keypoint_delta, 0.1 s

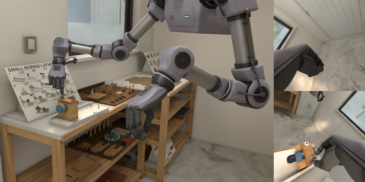R -372 333 1223, 0 100 -2, 17 -2 -98, 6, tips 15 31 124, 22 61 126, 5 44 74, -11 40 66, -27 38 59. L 23 280 620, 8 99 -15, 96 -4 28, 0, tips 15 -41 124, 21 -51 125, 5 -50 125, -11 -51 122, -29 -52 109. Base. Camera 493, 1 25 97, 100 -4 0

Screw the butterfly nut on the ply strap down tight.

R499512500503500498507499498t500500500i500499500m500500500r500500500l500500499 L500500500501500500501500500t500497498i500503499m500501500r500500500l500500500 B500500500
